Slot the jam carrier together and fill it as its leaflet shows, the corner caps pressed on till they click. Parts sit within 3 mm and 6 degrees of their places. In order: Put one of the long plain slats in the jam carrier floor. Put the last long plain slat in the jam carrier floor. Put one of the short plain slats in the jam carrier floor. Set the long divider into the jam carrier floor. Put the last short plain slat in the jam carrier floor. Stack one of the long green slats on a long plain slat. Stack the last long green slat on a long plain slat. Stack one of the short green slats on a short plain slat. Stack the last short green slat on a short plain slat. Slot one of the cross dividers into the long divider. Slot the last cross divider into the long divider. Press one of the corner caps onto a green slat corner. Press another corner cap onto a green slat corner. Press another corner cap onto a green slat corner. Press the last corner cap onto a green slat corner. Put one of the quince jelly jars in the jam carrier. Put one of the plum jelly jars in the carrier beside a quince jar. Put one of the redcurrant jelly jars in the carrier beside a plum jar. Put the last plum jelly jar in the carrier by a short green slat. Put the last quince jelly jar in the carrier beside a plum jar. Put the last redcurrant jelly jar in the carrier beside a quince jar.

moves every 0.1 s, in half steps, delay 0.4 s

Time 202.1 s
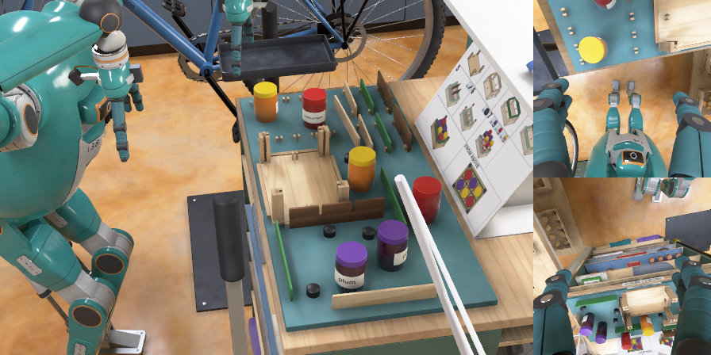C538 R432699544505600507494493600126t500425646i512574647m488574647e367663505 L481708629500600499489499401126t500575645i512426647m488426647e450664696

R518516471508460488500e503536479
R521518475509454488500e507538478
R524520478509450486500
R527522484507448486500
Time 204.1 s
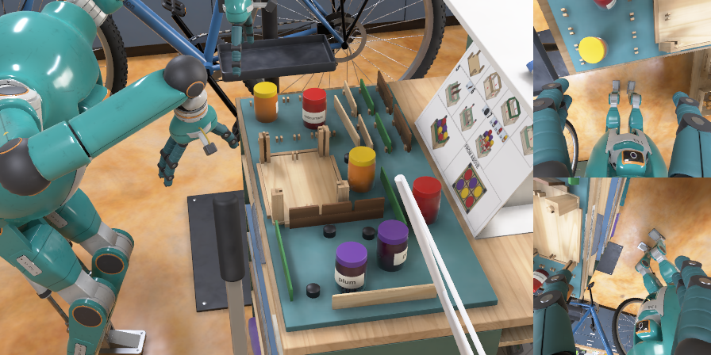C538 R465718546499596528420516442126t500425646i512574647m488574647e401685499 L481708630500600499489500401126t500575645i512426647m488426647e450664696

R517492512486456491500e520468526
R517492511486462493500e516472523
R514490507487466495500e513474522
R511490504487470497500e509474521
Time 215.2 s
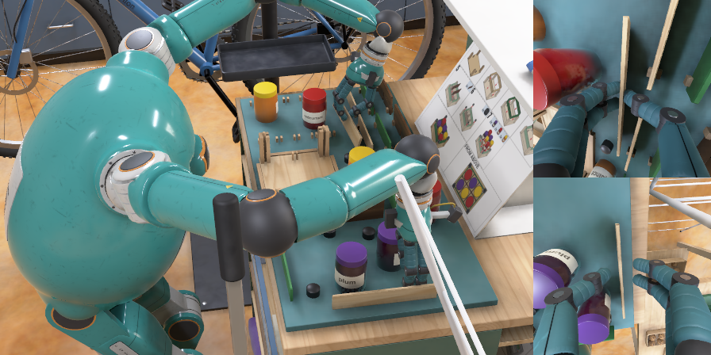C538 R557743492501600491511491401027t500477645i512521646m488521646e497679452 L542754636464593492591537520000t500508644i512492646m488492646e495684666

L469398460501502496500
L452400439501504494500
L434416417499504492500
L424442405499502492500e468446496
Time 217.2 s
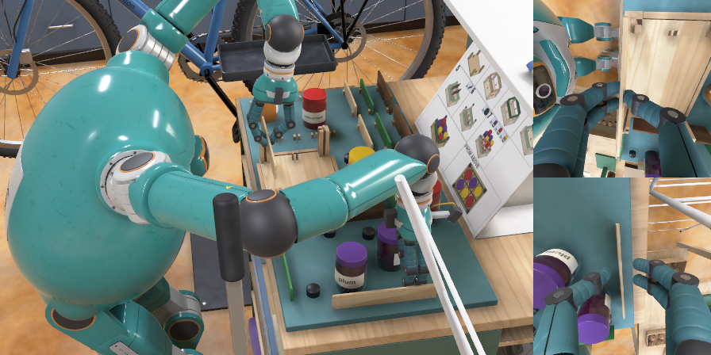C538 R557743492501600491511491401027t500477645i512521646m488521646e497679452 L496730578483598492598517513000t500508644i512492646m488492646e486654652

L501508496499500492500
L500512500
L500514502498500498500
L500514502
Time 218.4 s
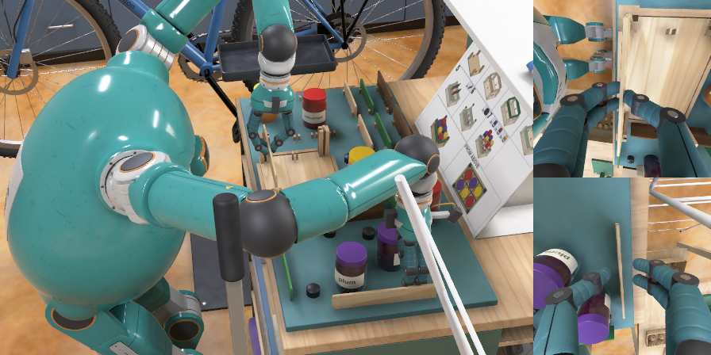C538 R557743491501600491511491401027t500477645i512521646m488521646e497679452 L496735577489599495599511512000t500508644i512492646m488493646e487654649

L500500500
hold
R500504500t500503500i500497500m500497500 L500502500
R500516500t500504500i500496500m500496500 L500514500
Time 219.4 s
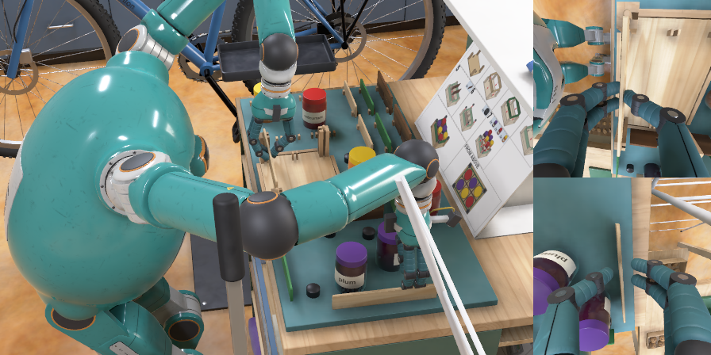C538 R557748492501600491511491401020t500481645i512518646m488518646e498681452 L496740577489599498599511513000t500508644i512492646m488492646e490656646

Rt500504500 L500524500e505502491
Rt500504500i500496500m500496500 L500512500e501498492
Rt500504500i500496500m500496500
Rt500504500i500496500m500496500
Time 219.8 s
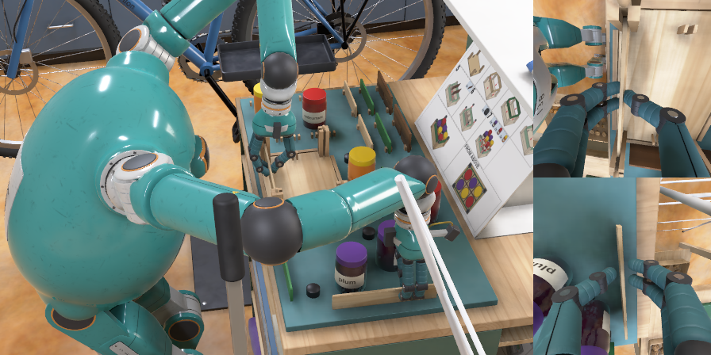C538 R558754491501600491511491401011t500485645i512514646m488514646e499683452 L496750577489599498599511513000t500508644i512492646m488493646e493660644

Rt500499500i500496500m500496500
R500498500t500505498i500496499m500496499 Lt500480490i500516493m500515493
R500486500t500516492i500489495m500489495 L500500500t500493497i500506498m500505498
R500466502t500526484i500482490m500482490 Lt500501500i500499500m500499500
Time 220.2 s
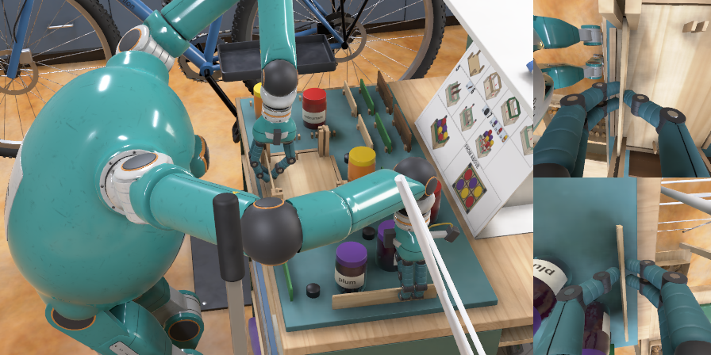C538 R557754491501600491511491401003t500490645i512510646m488510646e499683452 L496752577489599498599511513000t500508644i512492646m488493646e493659643

R499436508500496500500t500527483i500480489m500480489 L500498500t500502500i500498500m500498500
R495412520498490500500i500480489m500479489e496468512 L500496500t500503500i500497500m500497500
R489396541498478500500e499460520 L500480500i500497500m500497500
R481392566498466502500t500525485e506460529 L503460504
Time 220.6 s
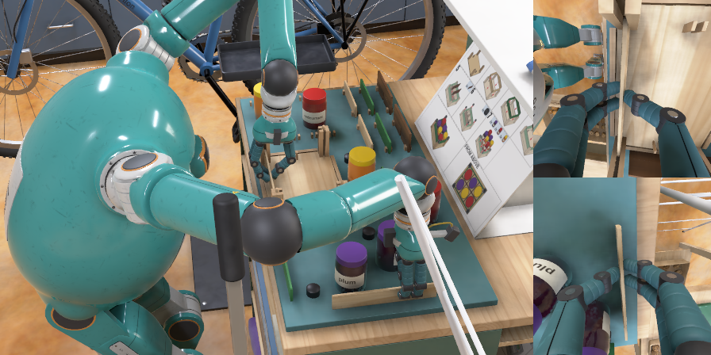C538 R557752491501600491511491401000t500491645i512508646m488508646e498682452 L496752577489599498599511513000t500509645i512492646m488492646e493659643

R472406591498454502500e517462541 L512432520t500502500i500498500m500498500
R467428613498446502500e525464552 L521412537t500502500i500498500m500498500
R463460626498442502500e532470561 L536422563t500502500i500498500
R460484634497440504500e537478569 L551450587t500502500
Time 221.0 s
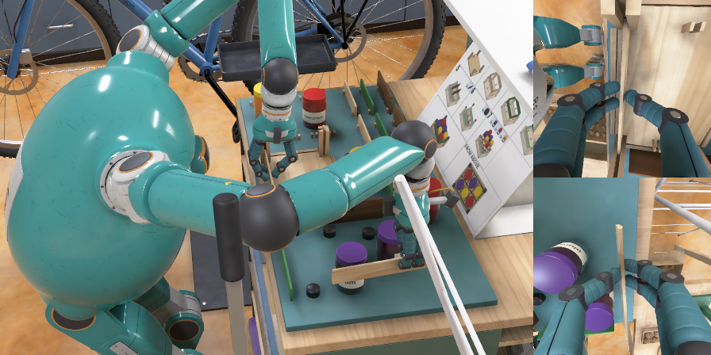C538 R556732498503600491522490403000t500492644i512508646m488508646e498674456 L496749577489599498599511513006t500512645i512489646m488489646e492658645

R460496638497440504500e540482580 L566478610
R459500640500440502500e539484590 L574494627m500499500
R458500636500440500500e534488593 L578500631502500498500
R456500635498440500500e529490601 L577502633
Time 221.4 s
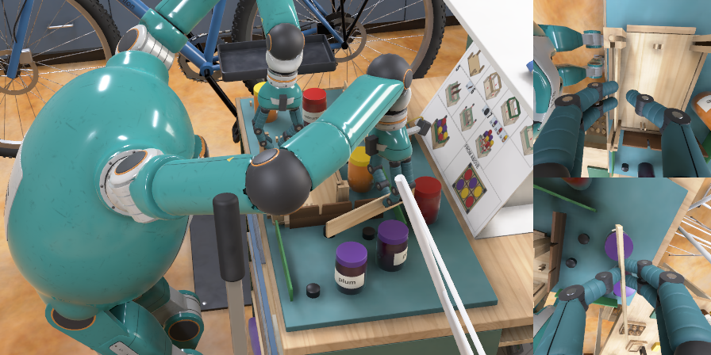C538 R548719523506599490559489420000t500492644i512508646m488508646e505668469 L502733588489599498599511513010t500514645i512487646m488487646e483656659

R458500634498440502500e524494606 L579500633
R461502630498440502500e518500605 L581502636
R467510615500444500500e512506590 L579506633
R474520593500452500500e506508575 L574514627
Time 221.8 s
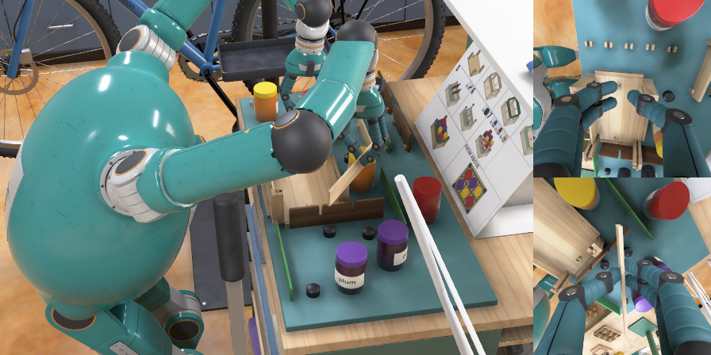C538 R539719553509599492589488456000t500492644i512508646m488508646e512665490 L518731615489599498599511513012t500515645i512486646m488486646e477663674

R479538566500464500500e509518556 L565532607503500496500
R486550543500476498500 L553548586
R493546523502488500500 L537548557
R497532508 L524536533
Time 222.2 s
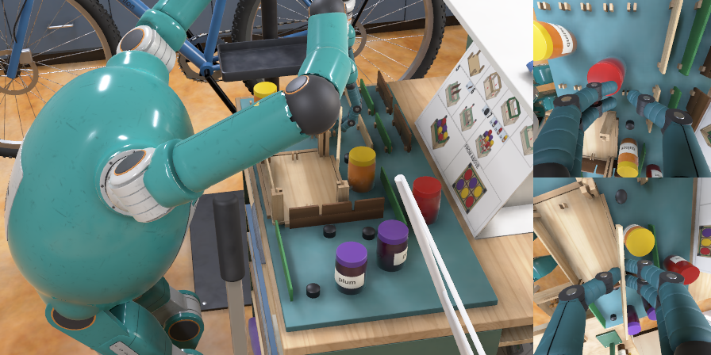C538 R531720580512599494599488497000t500492644i512508646m488508646e515665511 L535732644489599497598511513012t500515645i512486646m488486646e476670680

R500516500 L510518513
R500504498
L500500500
hold
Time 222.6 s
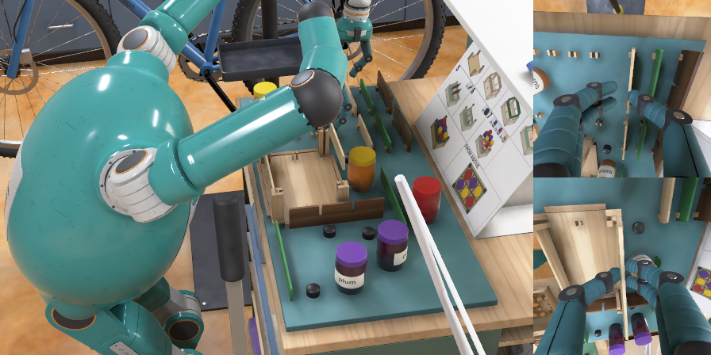C538 R528729588513599496598488513000t500492644i512508646m488508646e517669516 L544740660490599498599511513012t500515645i512486646m488486646e478675680

R500500500
R498506500496500499500
R496510499492500499500
R498512500
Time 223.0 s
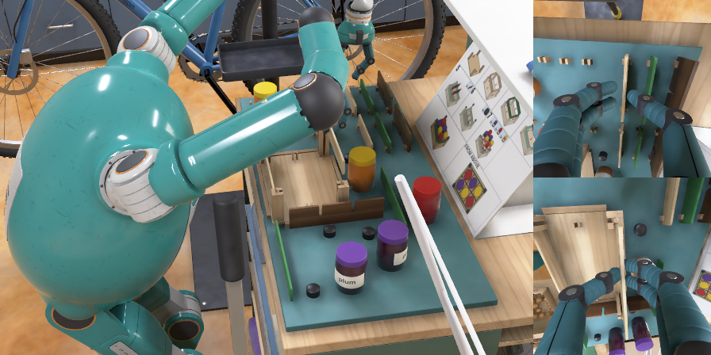C538 R528731588513599496598488513000t500492644i512508646m488508646e517670516 L545742662490600498599510513012t500515645i512486646m488486646e479676680

R500514502496500499500
R500514502500500500500
R500510502504500501500
R500508500506500501500
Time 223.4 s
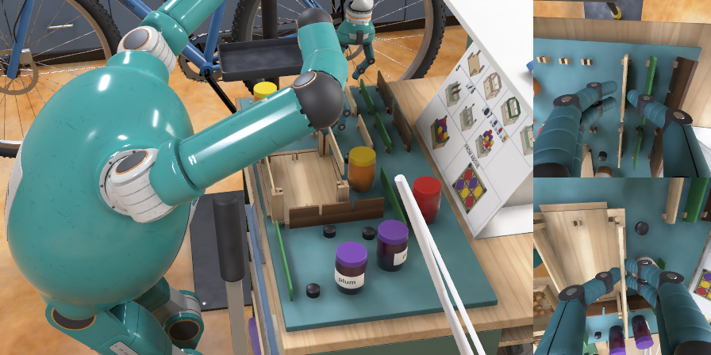C538 R528732588513599493598488513000t500492644i512508646m488508646e517671518 L545742662490600499599510513012t500515645i512486646m488486646e479676680

R498506500506500501500
R500506498506500501500
R500506498506500501500
R500504498504500501500
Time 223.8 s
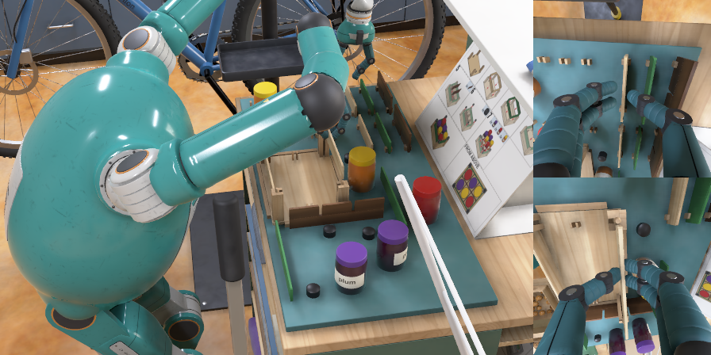C538 R528735588513599495598488513000t500492644i512508646m488508646e518672517 L545742662490600499599510513012t500515645i512486646m488486646e479676680

R500500500
hold
hold
R500514500 L498518500
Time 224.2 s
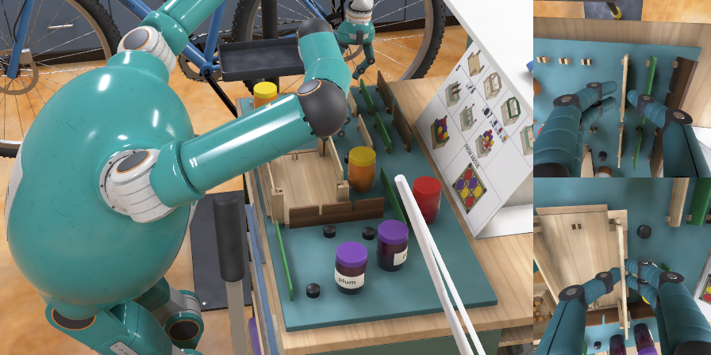C538 R528736588513599499598488512000t500492644i512508646m488508646e519673514 L545742662490600499599510513012t500515645i512486646m488486646e479676680

R500530500 L498534498
R500542500 L498542500
R500548500 L500542500
R500548500t500525486i500479489m500478488e506516503 L500534500
R500546500 L500522500
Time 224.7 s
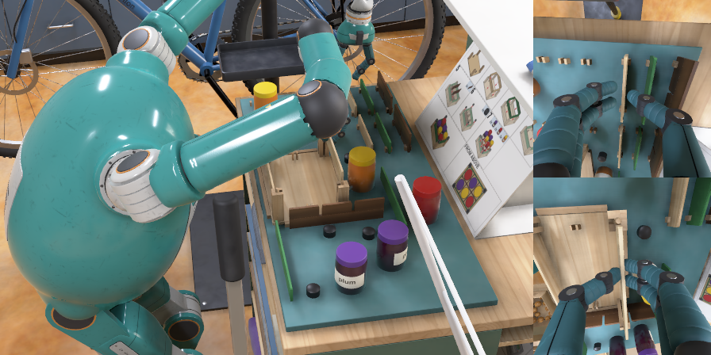C538 R528738588513599499598488512000t500492644i512508646m488508646e519674515 L545745662490600499599510513012t500515645i512486646m488486646e479677681

R498534500 L498510500
R498522500
R500512500
L500500500
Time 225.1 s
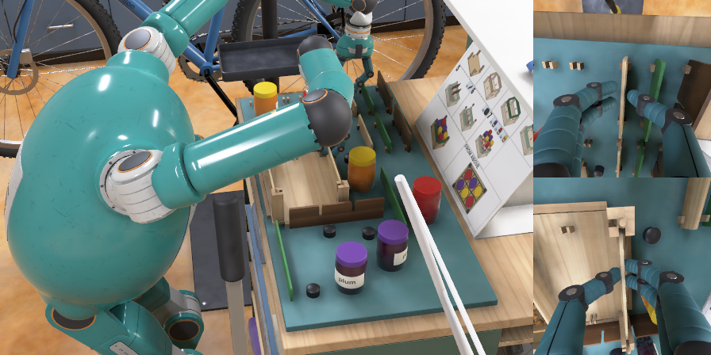C538 R528748588513599498598488512000t500492644i512508646m488508646e521679515 L545753662490600499599510513012t500515645i512486646m488486646e480680681

hold
hold
Rt500513494i500489495m500489495 Lt500496500i500504500m500504500
R500500498t500501500i500499500m500499500
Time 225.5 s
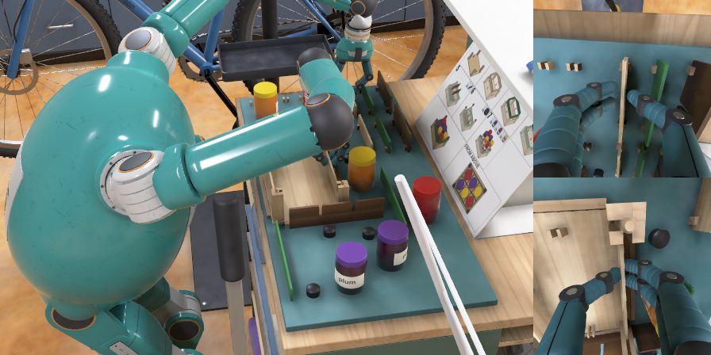C538 R528752588513599499598487512000t500492644i512508646m488508646e521680516 L545753662491600499599510513012t500515645i512486646m488486646e480680681

Rt500498500i500501500m500501500
R500496500t500497500i500502500m500502500 Lt500496500i500504500m500504500
R500482500t500497499i500503499m500503499 Lt500496500i500504500m500504500
R500464498500502500500t500492500i500508500m500508500 Li500504500
R499434490500514500500t500489500i500512500m500512500 Lt500499500i500501500m500500499
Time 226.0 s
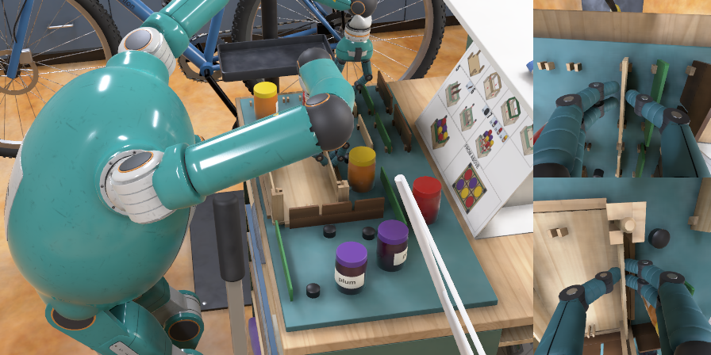C538 R528752588513599499598488512002t500491645i512509646m488509647e521680516 L545754662490600499599510513005t500512645i512489646m488489646e480680681

R499414478502528500500t500490501i500510501m500510501 Lt500489495i500508496m500507497
R499422462502548500500m500506500 Lt500479488i500516492m500515492
R499448445500564500500e481458459 L500498500t500473482i500521488m500521489
R498472435500572500500e482466451 L500486500t500474484
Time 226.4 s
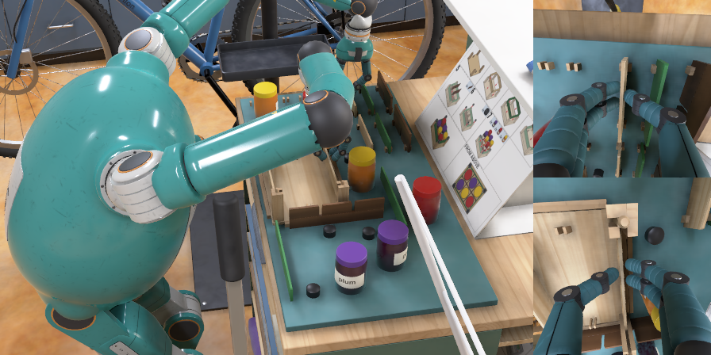C538 R528744587512599498599488508015t500483645i512516646m488516646e520676514 L545753662490600499599510513002t500510646i512491647m488491647e480680681

R497490429502576500500t500499500e485478444 L500466498498502500500i500521489
R497500427502576502500e487488442 L495436489498508500500
R497500427502578502500e484486441 L489410476500518500500m500521490
R498502425500578500500 L477404457500536502500
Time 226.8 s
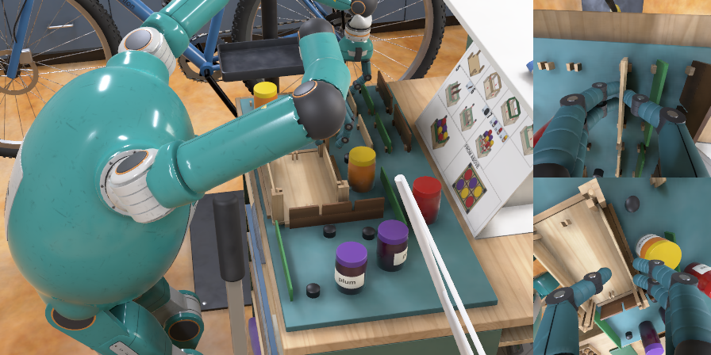C538 R527732576511599494593488465027t500478645i512522647m488522646e516667505 L545752662491600499599510513000t500508644i512492646m488492645e480680681

R497502427500576498500 L468410435498552502500
R498514435500572500500 L459438416496564501500e492466487
R499528447502564500500 L450468405496570503500e498472484
R499532464500546500500 L447488398497572504500
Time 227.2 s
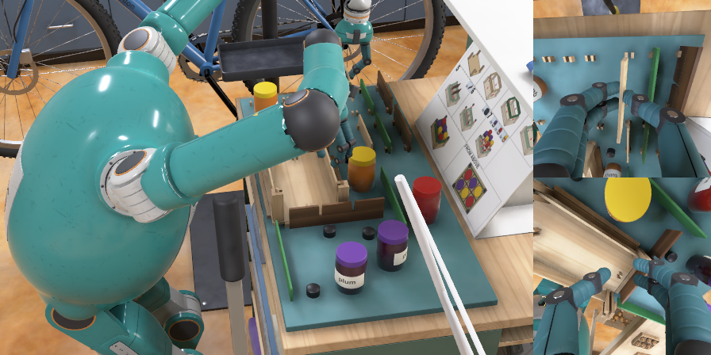C538 R527732560506599491558489419028t500477645i512522647m488522646e513665492 L542735657490600499600510498000t500508644i512492646m488492646e478673680

R499528478500528500500 L447496396497572504500
R499516490500514500500 L447498396497572504500
L447502398497572506500
L449502400497572506500e528484457
